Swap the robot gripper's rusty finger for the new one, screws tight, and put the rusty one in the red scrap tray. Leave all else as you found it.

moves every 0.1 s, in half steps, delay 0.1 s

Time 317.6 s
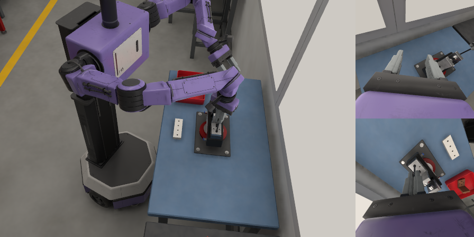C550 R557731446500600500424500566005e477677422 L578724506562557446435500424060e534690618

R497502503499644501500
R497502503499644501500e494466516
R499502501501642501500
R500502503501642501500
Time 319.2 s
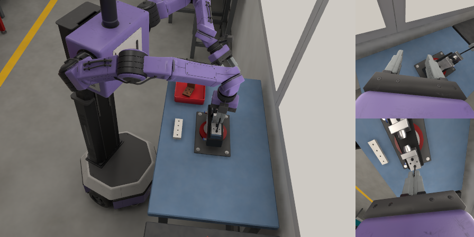C550 R558731447500600500598500478004e476659437 L578724506562557446435500424060e534690618

hold
hold
R500494500500486500500
R500484500500470500500
R499470501500432500500
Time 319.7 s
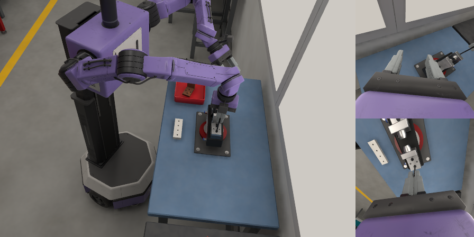C550 R558731447500600500598500479004e476659437 L578724506562557446435500424060e534690618

R499458501500398500500e495512476
R497454506500374500500e494514473
R499454507500364500500e497518476
R499468513500362500500e502520480
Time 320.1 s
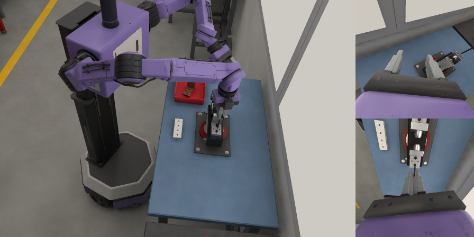C550 R557727448500600500598500520004e475660434 L578724506562557446435500424060e534690618

R500484518500362500500e505526483
R500496521500362500500e509530484
R501498520500362500500e509532487
R500500518500362500500e511530488
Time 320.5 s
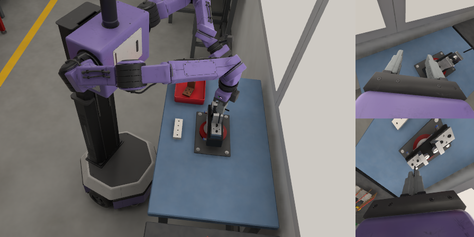C550 R557721450500600501545499589004e476664430 L578724506562557446435500424060e534690618

R501500514500362500500e511534488
R499500510500362500500e511534488
R500500506500362500500e511536488
R501500501500362500500
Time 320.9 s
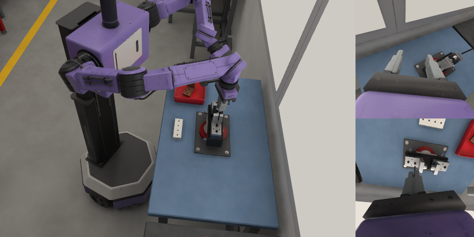C550 R558721453500600500465499594004e477669428 L578724506562557446435500424060e534690618

R503500500500362500500e509540490
R501500499500362500500
R501500499500362500500
R501500499499362499500e508536494
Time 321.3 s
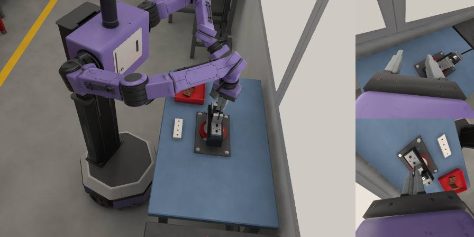C550 R558721453499600500408499539004e479675426 L578724506562557446435500424060e534690618

R503500500500362500500
R501502501500362500500e510542498
R501502501500362500500
R501502501501362499500
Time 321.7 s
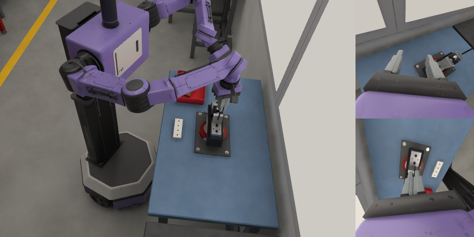C550 R558721453499600500408499460004e481681426 L578724506562557446435500424060e534690618

R501500501501362499500e509540502
R500500503500360500500
R500500503500360500500
R500500503499362499500
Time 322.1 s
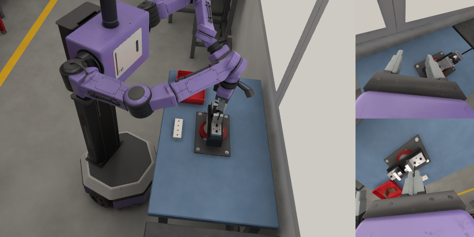C550 R558721453500600500466500406004e482688426 L578724506562557446435500424060e534690618

R500500503500370500500
R499504501500408500500
R500508500500450500500
hold
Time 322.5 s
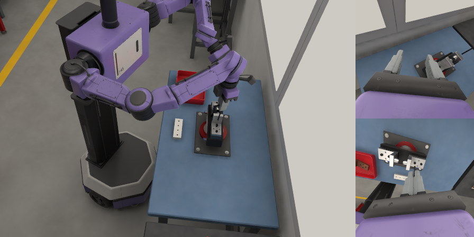C550 R559722454500600500539500408004e483692427 L578724506562557446435500424060e534690618

hold
hold
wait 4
R500508500500496500500
R500516500500490500500
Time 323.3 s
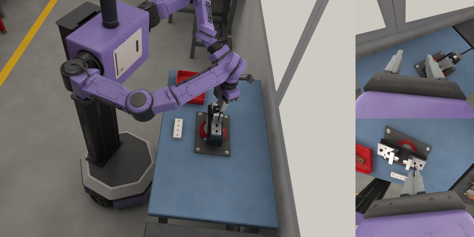C550 R559723454500600500546499411004e483693427 L578724506562557446435500424060e534690618

R500526500500484500500
R500532500501482501500
R500532500501486501500
R500528503
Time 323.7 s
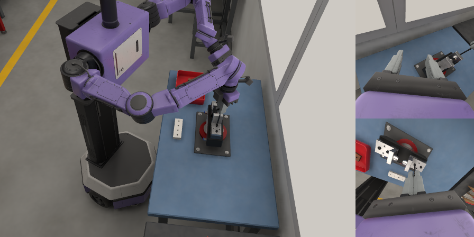C550 R559727454500600500553500415004e483696427 L578724506562557446435500424060e534690618

R500518503
R500512500500504500500
R499508499500532500500
R499504499500560500500e497492494
